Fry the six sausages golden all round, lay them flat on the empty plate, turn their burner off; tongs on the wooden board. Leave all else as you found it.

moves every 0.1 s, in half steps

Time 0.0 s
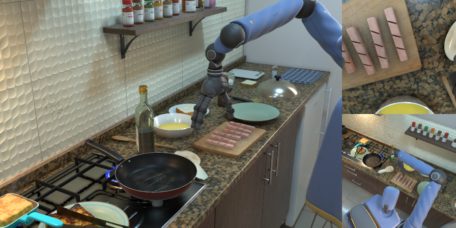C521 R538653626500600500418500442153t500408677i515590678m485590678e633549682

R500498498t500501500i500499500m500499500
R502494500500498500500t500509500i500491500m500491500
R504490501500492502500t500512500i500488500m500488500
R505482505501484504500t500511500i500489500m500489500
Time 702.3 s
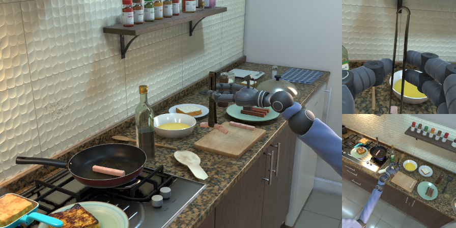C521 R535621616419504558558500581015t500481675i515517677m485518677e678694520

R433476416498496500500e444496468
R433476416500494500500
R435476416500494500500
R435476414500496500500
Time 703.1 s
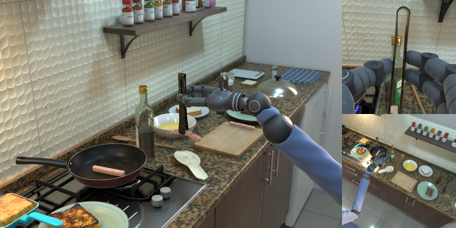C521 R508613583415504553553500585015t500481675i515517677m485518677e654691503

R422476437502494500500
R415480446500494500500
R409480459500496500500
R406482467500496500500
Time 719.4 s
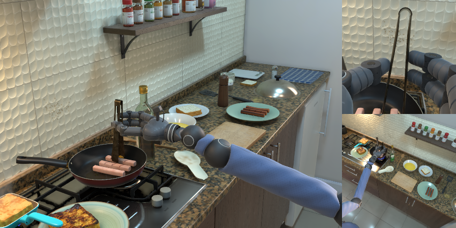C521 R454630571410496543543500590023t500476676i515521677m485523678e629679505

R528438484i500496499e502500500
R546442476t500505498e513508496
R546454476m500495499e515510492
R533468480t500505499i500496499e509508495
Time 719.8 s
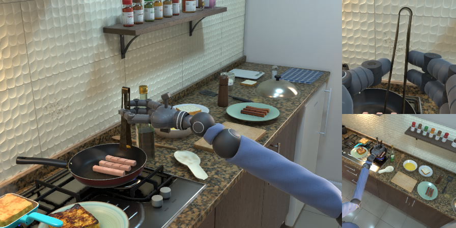C521 R460620568410496543543500590022t500478676i515521677m485522678e632680503

R516484488e504504499
Re500500502
R500496498m500496499
Rt500505498
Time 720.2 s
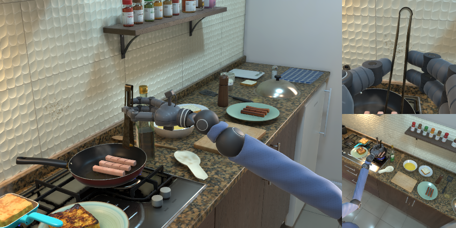C521 R463618566410496543543500590020t500478676i515520677m485521677e632681503

Ri500496498
hold
hold
hold
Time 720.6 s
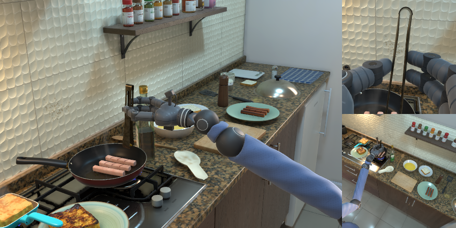C521 R463617566410496543543500590018t500479675i515519676m485520677e632681503

R513486496t500508497i500496499m500494498
R527472492498502498500t500516494i500489497m500487496
R548450488499502496500t500524489i500483494m500481493
R565430483499500496500t500520491i500483494
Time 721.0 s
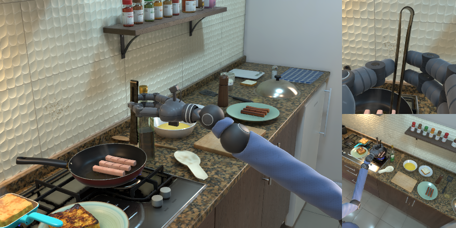C521 R469612565410498544544500590010t500484674i515517676m485516676e634682502

R575422484497500495500t500520491i500483494m500483494e507502505
R577420484497500494500
R575422484499502494500
R571428484497502494500i500483493
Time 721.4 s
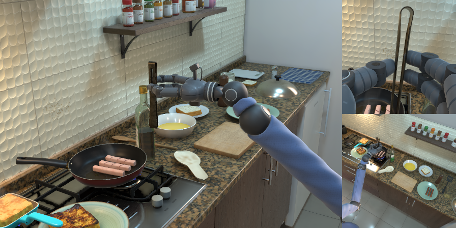C521 R485596562410502544544500590010t500484674i515516676m485516677e635682502

R553444485
R532462490
R515480496
hold
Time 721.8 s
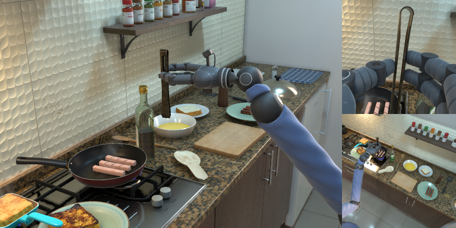C521 R493588561410505544544500590010t500484674i515516676m485516677e633681502

hold
hold
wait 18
Rt500519492m500483493
hold
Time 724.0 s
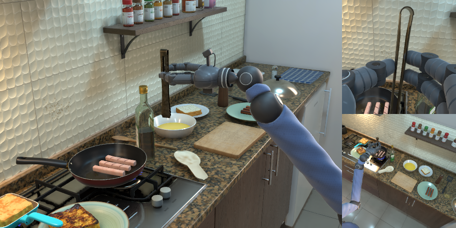C521 R493588561410505544544500590010t500484674i515516676m485516677e633681502

hold
hold
hold
hold
Rt500519491i500482492
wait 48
Rt500518492i500481491
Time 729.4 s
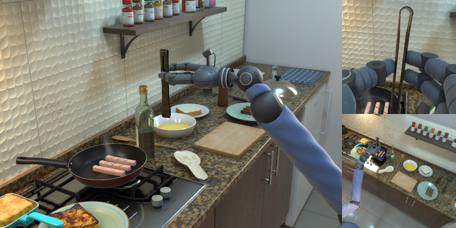C521 R493588561410505544544500590010t500484675i515516676m485516677e633681502

hold
hold
hold
hold
hold
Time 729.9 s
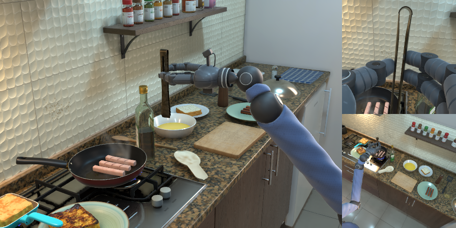C521 R493588561410505544544500590010t500484675i515515676m485516677e633681502

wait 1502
R501498494
R491506493
R475516490e498500502
R453532487e498500500
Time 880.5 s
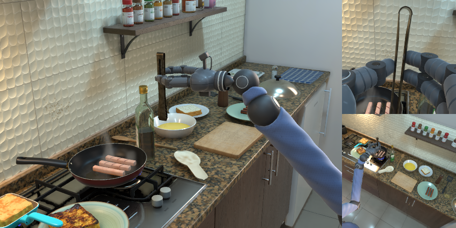C521 R489591560410505544544500590010t500484675i515515676m485516677e633681502

R433546485502498502500
R424554481503498505500
R424558479503498505500
R422558479
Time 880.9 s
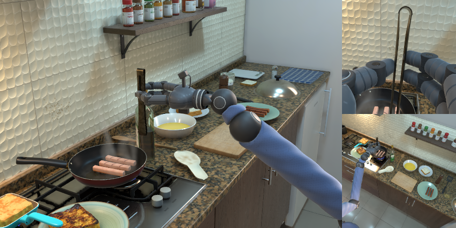C521 R473604557410502543543500590010t500484675i515515676m485516677e631681499

R420558481502496502500
R420560479501496504500e480488499
R422562481501498504500e478486501
R426558482502498502500
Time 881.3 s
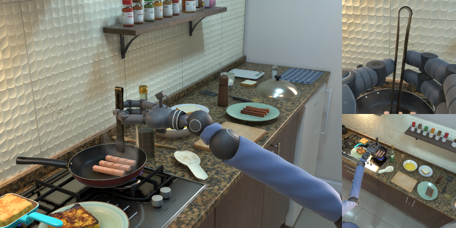C521 R455617553409499542542500591010t500484675i515515676m485516677e627678497

R430554484502498502500
R446550495
R465542501
R486532502500498500500
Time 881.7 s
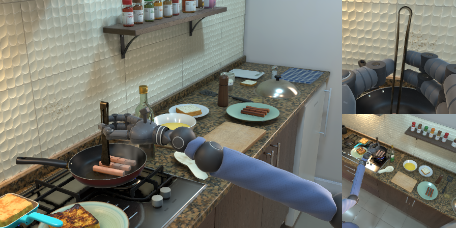C521 R444628553409498541541500591010t500484675i515515676m485516677e622675497

R498522500
R502514498
R503506496
R501502496
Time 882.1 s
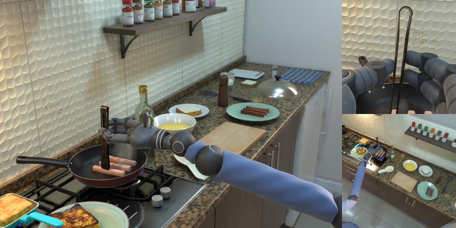C521 R444631553409498541541500591010t500484675i515515676m485516677e623676497

R499500494
R497498490
R496498485
R496500483
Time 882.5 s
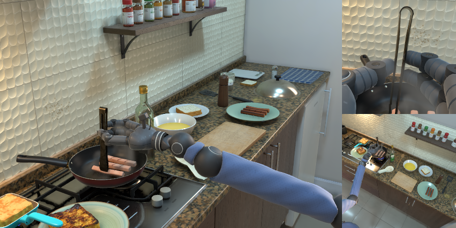C521 R443632551409498541541500591010t500484675i515516676m485515677e623676496

R496502483m500485493
R496502483e495496503
R496496485e494496503
R495482489
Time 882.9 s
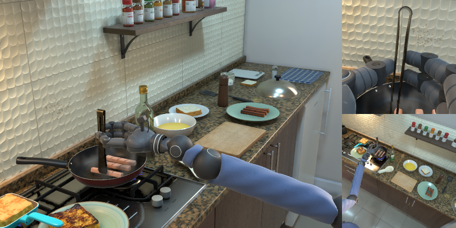C521 R442632548409498541541500591010t500484675i515515676m485516677e622675495

R499470490
R516468502
R534476515
R549486525
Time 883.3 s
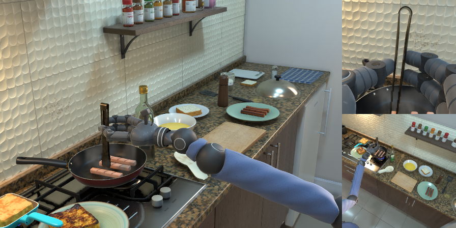C521 R445627549409499541541500591010t500484675i515515676m485516677e623676495

R551492525
R534496515
hold
hold
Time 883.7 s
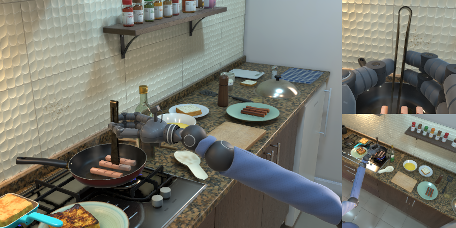C521 R452627553409498541541500591010t500484675i515515676m485516677e628679496

hold
R494498511
R490500527e490490527
R484502540
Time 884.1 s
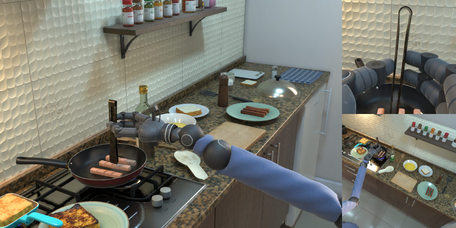C521 R450627557409498541541500591010t500484675i515515676m485516677e627678499

R482506544
R488514527
R497518506
R503512496
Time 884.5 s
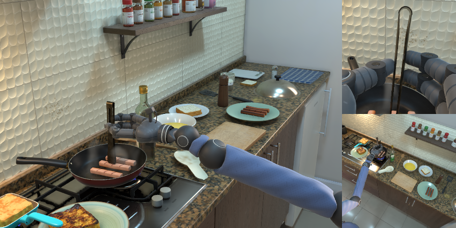C521 R448631563409498541541500591010t500484675i515515676m485516677e626677502

R503506496
R501504496
R499500496
R497500490
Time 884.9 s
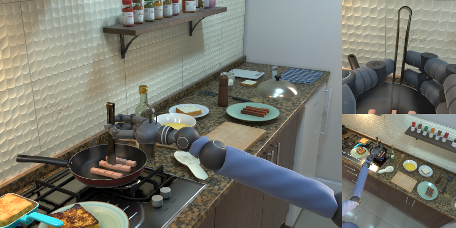C521 R448632562409498541541500591010t500484675i515515676m485516677e626677502

R496500485
R494502483
R494504483
R495504481
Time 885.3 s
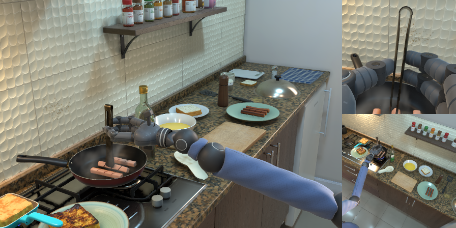C521 R447632560409498541541500591010t500483675i515515676m485515676e625677501

R494500483
R496482485
R501468490
R518466500502502500500e501498510
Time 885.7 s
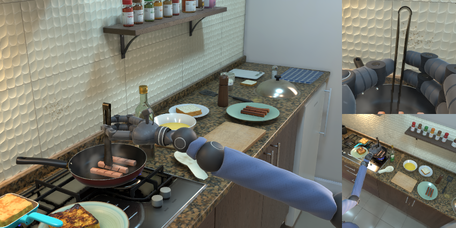C521 R446630557409498541541500591010t500483675i515515676m485515676e624676499

R535474513502504500500
R547484525500504502500
R551490525500504502500
R534496515
